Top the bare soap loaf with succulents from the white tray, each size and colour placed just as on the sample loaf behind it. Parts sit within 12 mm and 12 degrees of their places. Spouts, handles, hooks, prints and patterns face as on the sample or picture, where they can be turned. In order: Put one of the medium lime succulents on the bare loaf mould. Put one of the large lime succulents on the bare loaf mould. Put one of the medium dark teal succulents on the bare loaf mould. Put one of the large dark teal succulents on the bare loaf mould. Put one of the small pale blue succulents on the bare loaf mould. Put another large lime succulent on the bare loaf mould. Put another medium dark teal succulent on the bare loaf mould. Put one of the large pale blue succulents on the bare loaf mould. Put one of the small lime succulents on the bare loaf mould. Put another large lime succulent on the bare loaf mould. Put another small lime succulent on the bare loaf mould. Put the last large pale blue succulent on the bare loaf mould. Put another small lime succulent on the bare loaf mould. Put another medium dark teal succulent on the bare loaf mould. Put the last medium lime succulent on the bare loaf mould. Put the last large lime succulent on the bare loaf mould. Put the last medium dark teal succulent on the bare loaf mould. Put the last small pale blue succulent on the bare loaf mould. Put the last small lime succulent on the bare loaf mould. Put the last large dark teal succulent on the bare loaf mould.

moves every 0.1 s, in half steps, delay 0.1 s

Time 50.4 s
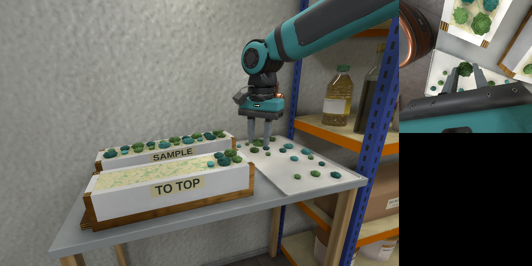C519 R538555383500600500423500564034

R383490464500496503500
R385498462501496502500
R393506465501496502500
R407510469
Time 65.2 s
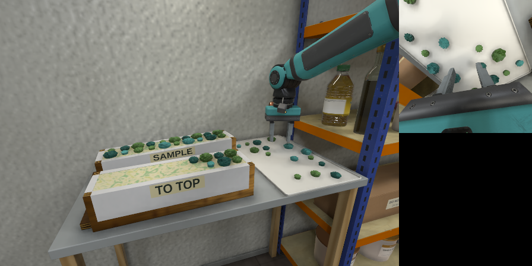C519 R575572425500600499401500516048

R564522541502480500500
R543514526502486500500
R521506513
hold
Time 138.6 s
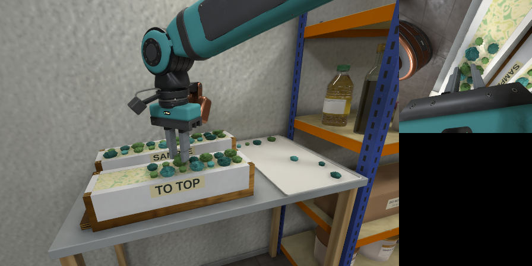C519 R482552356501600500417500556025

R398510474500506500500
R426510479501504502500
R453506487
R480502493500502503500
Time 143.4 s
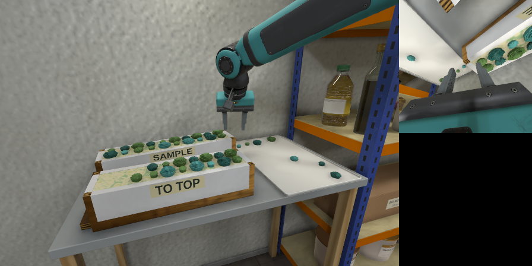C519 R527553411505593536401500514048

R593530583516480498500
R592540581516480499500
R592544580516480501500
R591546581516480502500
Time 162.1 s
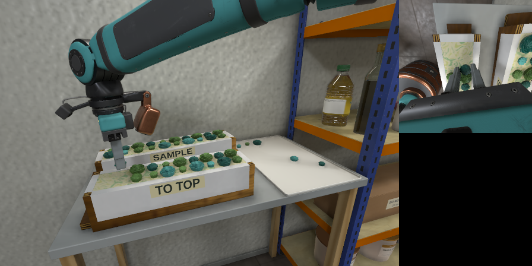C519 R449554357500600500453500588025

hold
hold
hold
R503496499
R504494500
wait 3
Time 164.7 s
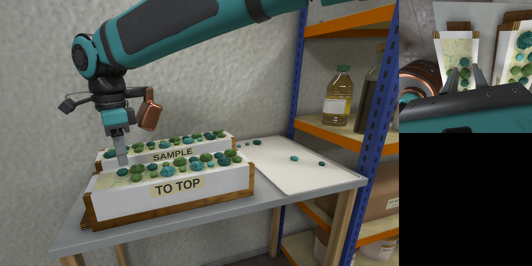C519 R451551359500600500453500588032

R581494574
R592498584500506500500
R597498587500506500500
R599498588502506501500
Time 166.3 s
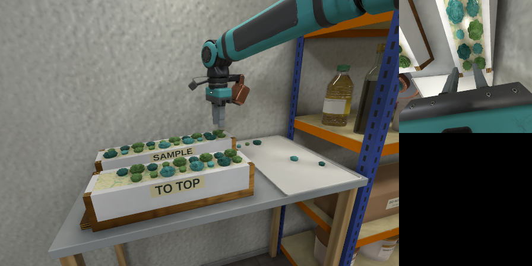C519 R517551420499600500465500594032

R566536558501504498500
R555564549
R551586543502504501500
R546596539
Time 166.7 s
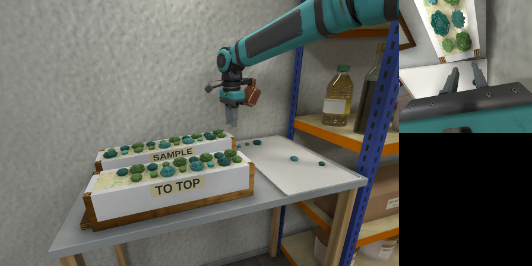C519 R529557432500600500467500594032

R540588533
R530564525
R518542515501502498500
R511520506
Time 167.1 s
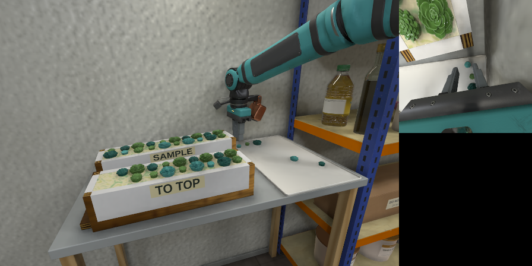C519 R536574438500600500469500595032

hold
hold
hold
hold
R502506501
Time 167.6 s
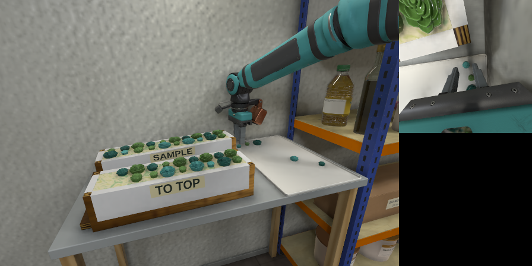C519 R537577439500600500469500595032

R502516501
R503524499
R503522499499500502497
R503516499
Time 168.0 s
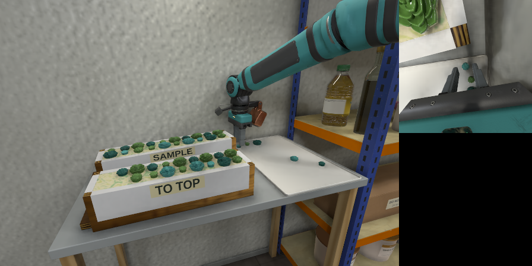C519 R537579440501600500469500595032

R503510499
R501504498500500500497
hold
R501498498500500500497
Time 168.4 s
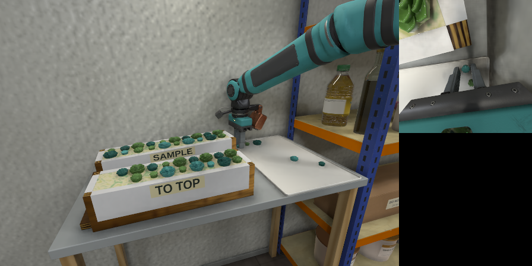C519 R538582439500600500469500595026

hold
R503496499500500500497
hold
R503496499502500501497
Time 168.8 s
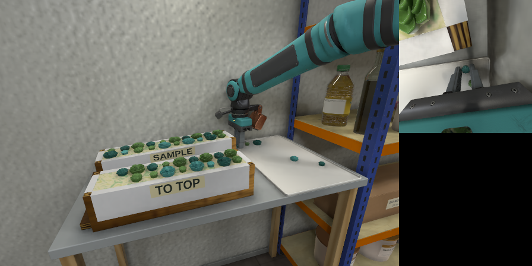C519 R537582439500600500469500595020

hold
R503498499500500500497
hold
hold
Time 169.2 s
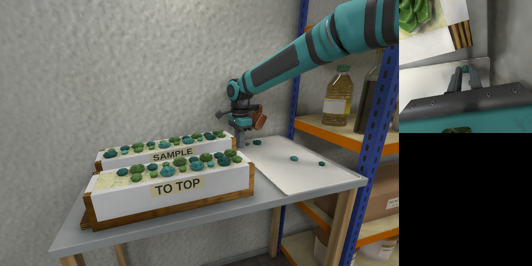C519 R538582439500600500469500595018

R501484498
R499470497
R496442492502498501500
R490420486500496500500
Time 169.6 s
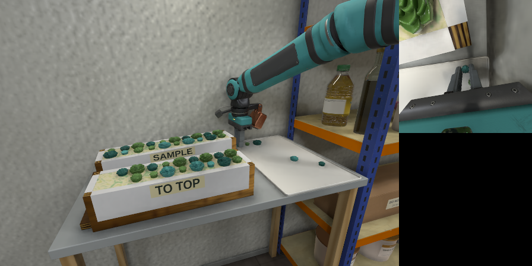C519 R537580439500600500469500595017

R474400469500494500500
R460394455500490500500
R450400443500488500500
R447412440500486500500
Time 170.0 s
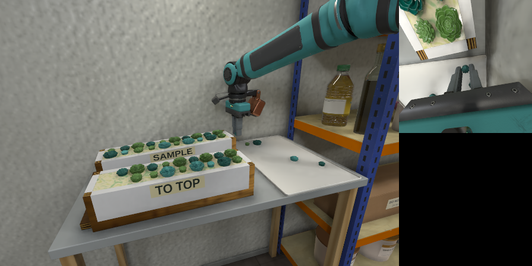C519 R534567436500600500467500594017

R440440434500486500500
R432462424499484502500
R420482413499482502500
R416490406499480502500
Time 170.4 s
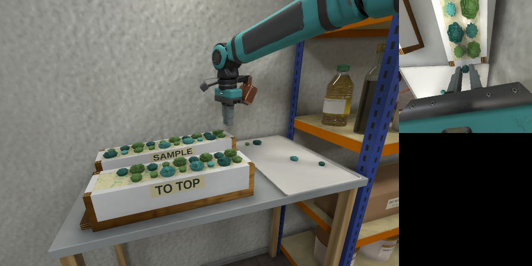C519 R522552423500600500458500591017

R411494401500478500500
R411494399500478500500
R408496399500478500500
R410494400499478502500
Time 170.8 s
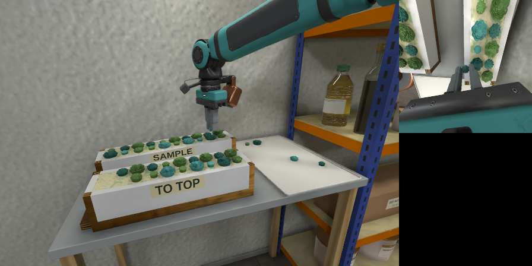C519 R506551406501600500446500584017

R408494400499478502500
R410494400499478502500
R409494399499478502500
R410494399499478502500
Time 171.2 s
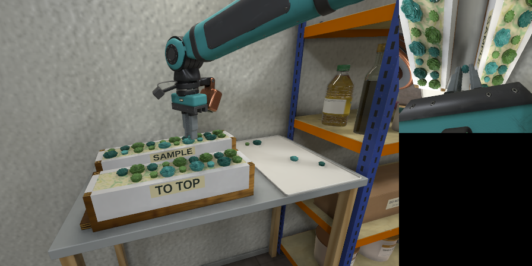C519 R489551388500600500435500576017

R410496400499478501500
R409498402500480500500
R410498401500480500500
R413500401499480501500
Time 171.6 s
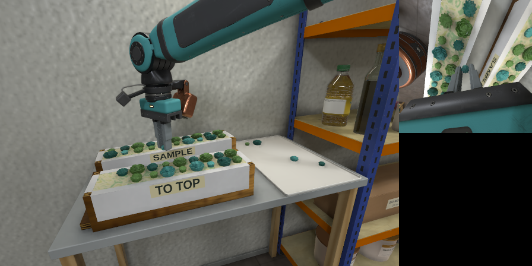C519 R472551370500600500425500566017

R419508409498480501500
R429514418498482501500
R446516440498486501500
R467510459
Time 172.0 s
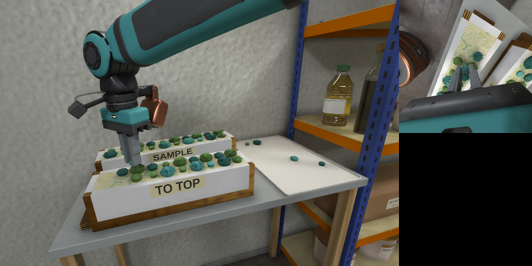C519 R457553353501600500417500556017

R485504481501496502500
hold
hold
R502496499498500501500
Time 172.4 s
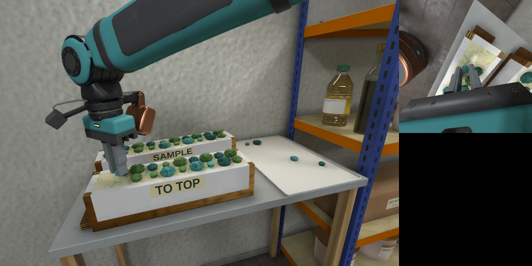C519 R452554348500600500415500553017

hold
hold
R502508499
R502518499
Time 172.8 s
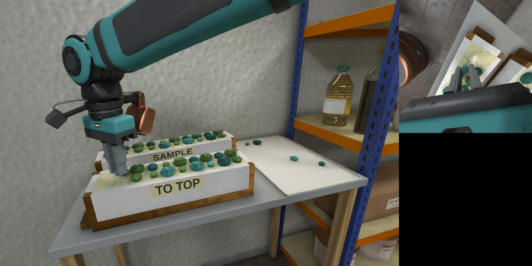C519 R452554348500600500415500553017

R502524499
R502520499
R503514498
R503510498500500500507
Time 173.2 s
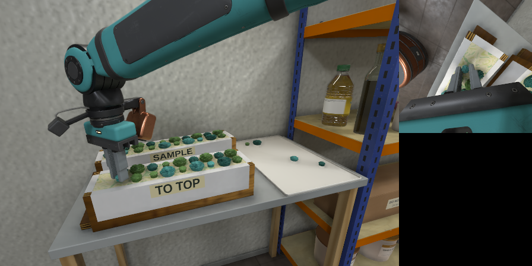C519 R452558348500600500415500553017

R502506499
hold
hold
hold
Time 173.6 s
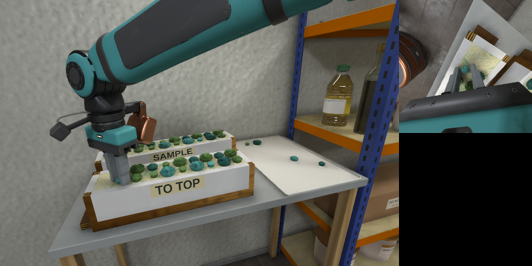C519 R452560348500600499415500553024

hold
R503484498
R503472498
R506452501502498499500
R510444508502496499507
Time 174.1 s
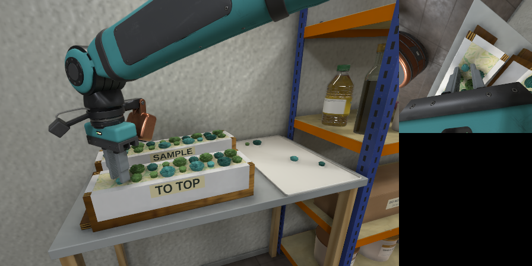C519 R452558348500600499415500553024

R522448520503490498500
R537464534506484499500
R554482552510474497500
R569490567513466495500
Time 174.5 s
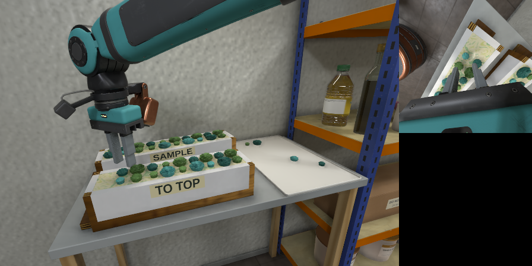C519 R455550351501600501412500548031

R579498577515460495500
R583498582517460495500
R584498583518460496500
R583498583515460496500
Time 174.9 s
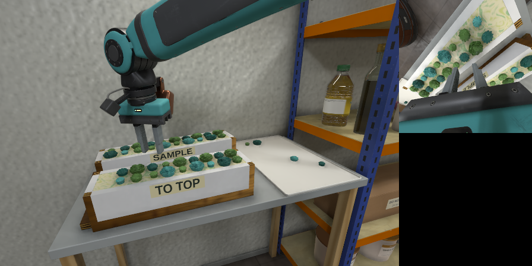C519 R470550366503599512403500524031

R583498582516458497500
R585498582518458499500
R585498584518458501500
R585498581518458502500
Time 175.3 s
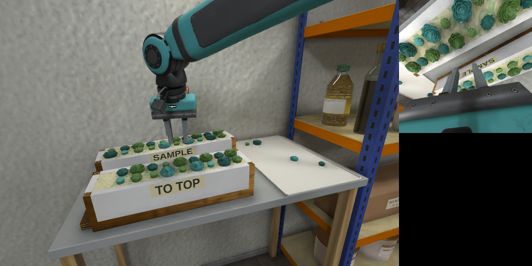C519 R485550382499598522400500498031

R584498583516460503500
R582498583518460504500
R584498583517460505500
R582498583517458504500
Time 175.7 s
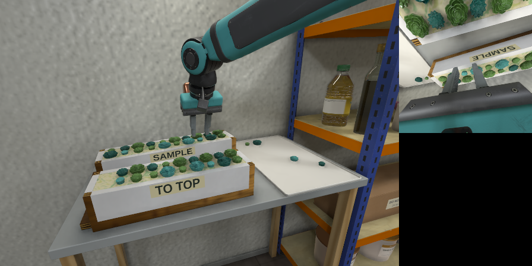C519 R498550395492595529403500475031

R585498582515458505500
R584498581515460506500
R584498583515460510500
R583498581515460511500
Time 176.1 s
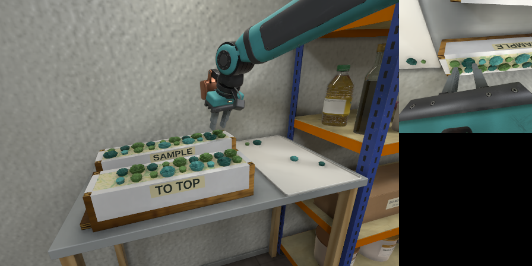C519 R514551412479591535415500448031

R580504579512460510500
R575512574511464508500
R568534568511466509500
R562554562510468510500
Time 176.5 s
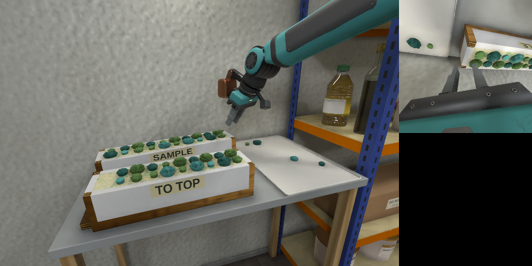C519 R528552427464587535430500429031

R562574560510470510500
R560580559508470509500
R557578554506472508500
R549566549506476508500
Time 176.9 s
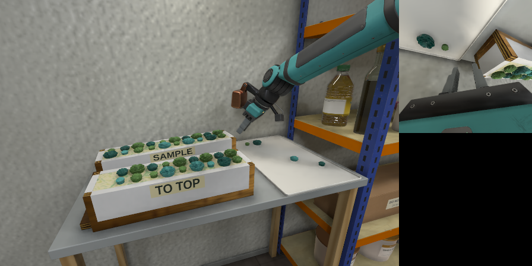C519 R539566438453583531445500417031

R537548536504482507500
R525530523503488505500
R512512509
R505504502
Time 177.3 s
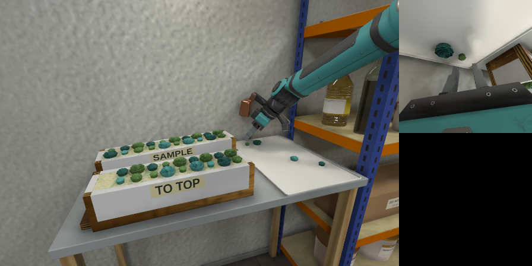C519 R546575445446580527454500411031

hold
hold
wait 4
R499498498
hold
